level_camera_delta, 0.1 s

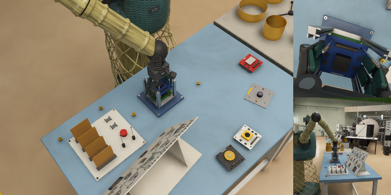R -30 1083 809, 0 100 1, -77 0 -63, 83. Base. Camera 2056, -7 82 57, 100 8 0

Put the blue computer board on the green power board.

R500522500500500500490 B500500500
